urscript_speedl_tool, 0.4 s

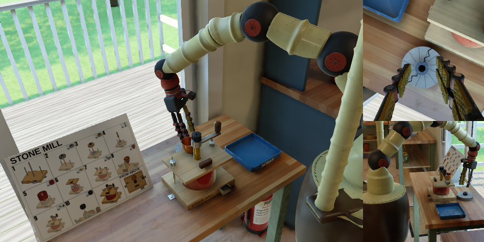R -14 773 1054, 26 96 -12, -48 3 -88, 50. Camera 892, -3 56 83, 100 5 0

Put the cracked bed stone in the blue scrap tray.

speedl(in_tool([-0.032, -0.013, 0.072, 0.01, 0.02, -0.22]), a=5)
rq_move(158)
